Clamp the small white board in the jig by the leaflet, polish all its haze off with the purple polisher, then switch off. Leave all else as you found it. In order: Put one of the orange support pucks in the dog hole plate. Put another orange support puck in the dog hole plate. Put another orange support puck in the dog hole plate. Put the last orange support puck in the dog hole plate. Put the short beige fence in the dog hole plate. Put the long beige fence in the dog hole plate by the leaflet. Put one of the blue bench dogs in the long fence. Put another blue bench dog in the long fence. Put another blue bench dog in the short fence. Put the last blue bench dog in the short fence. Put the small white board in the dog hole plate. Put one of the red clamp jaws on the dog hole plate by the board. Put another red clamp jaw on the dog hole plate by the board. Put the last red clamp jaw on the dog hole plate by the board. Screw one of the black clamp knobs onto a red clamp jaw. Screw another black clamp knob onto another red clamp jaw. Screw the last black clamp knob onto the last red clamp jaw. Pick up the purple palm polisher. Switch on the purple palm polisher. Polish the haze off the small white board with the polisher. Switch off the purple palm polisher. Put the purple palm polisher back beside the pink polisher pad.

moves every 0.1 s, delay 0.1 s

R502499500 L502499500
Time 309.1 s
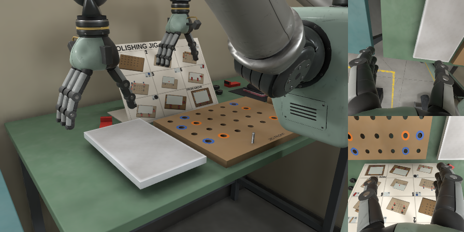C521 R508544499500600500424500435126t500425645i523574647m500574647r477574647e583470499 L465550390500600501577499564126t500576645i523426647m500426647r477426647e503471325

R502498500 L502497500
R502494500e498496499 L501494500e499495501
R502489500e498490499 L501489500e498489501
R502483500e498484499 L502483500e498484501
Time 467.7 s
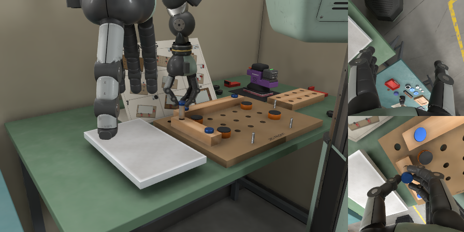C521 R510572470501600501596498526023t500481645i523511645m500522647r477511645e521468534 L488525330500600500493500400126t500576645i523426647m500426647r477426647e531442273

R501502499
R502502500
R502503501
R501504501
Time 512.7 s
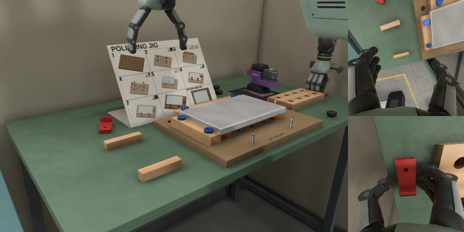C521 R675597582500600500420500440056t500462645i523536646m500536646r477535646e683487518 L493524442500600500596500527119t500569645i523432647m500432647r477432647e467442374

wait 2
R500499499
R500498499t500502500i500499500m500499500r500499500
Rt500505500i500495500m500495500r500495500
Rt500508500i500492500m500492500r500492500
Rt500511500i500489500m500489500r500489500
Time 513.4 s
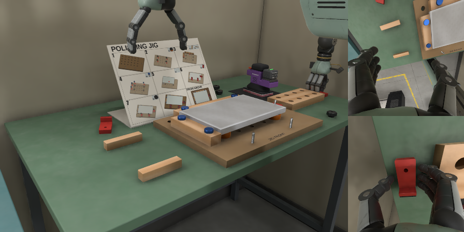C521 R675597582500600500420500440046t500466645i523531646m500531646r477530646e683486518 L493524442501600500596500527119t500569645i523432647m500432647r477432647e467442374

Rt500512500i500489500m500489500r500489500
Rt500505499i500498500m500498500r500498500
Rt500513497i500495499m500495499r500495499
Rt500521492i500491497m500491497r500491497
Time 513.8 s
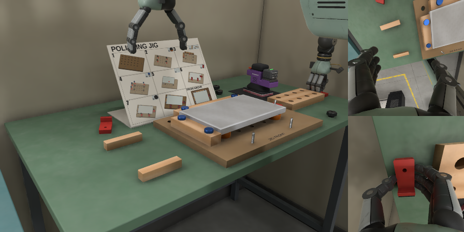C521 R675596582500600500420500440037t500472645i523526646m500526647r477526647e683486518 L493524442501600500596500527119t500569645i523432647m500432647r477432647e467442374

Rt500522492i500489497m500488497r500488497
Rt500523491i500486496m500486496r500486496
Rt500522492
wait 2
R500480498e508485499
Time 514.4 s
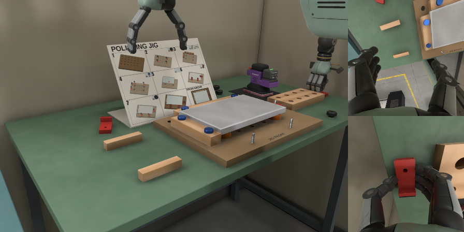C521 R675596582500600500420500440034t500474644i523526646m500526646r477525646e683486518 L493524442501600500596500527119t500569645i523432647m500432647r477432647e467442374

R500460497e517473499
R495448490e525470493
R486448480e527472489
R475466466e525481489
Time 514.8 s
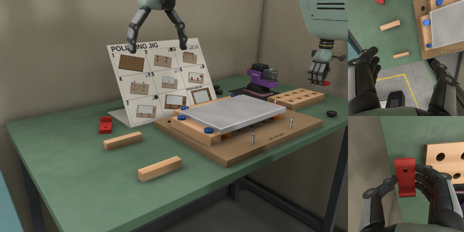C521 R671575577500600501420501440034t500474644i523526646m500526646r477525646e695474514 L493524442500600500596500527119t500569645i523432647m500432647r477432647e467443374

R464486454e521492488
R459497448e515500491
R458499447e508500495
R459500448
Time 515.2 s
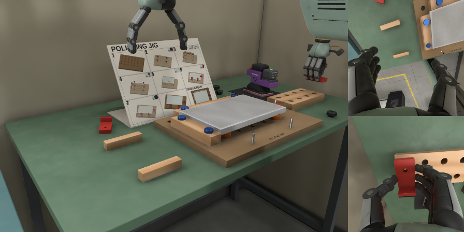C521 R653574555500600501420501440034t500474644i523526646m500526646r477525646e703472510 L493524442501600500596500527119t500569645i523432647m500432647r477432647e467442374

R459500448
R459500447
R459499448
R459499448e480502512
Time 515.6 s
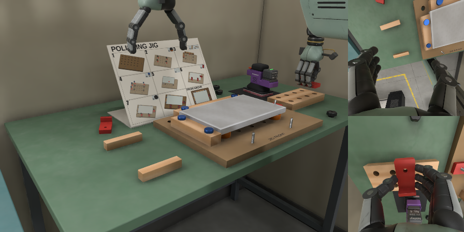C521 R637574535500600501420500440034t500474644i523526646m500526646r477525646e701474511 L493524442501600500596500527119t500569645i523432647m500432647r477432647e467442374

R459499448500500500500e473502515
R459499448e468505516
R459500448e458498519
R460500448e450495519
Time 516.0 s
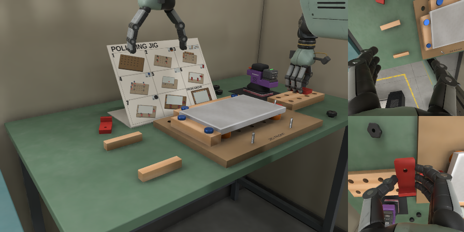C521 R619574513500600501420500440034t500474644i523526646m500526646r477525646e686474519 L493524442500600500596500527119t500569645i523432647m500432647r477432647e467442374

R460499449e442494517
R459499448e436495514
R461500449500500501500e432495508
R467499456e438494502
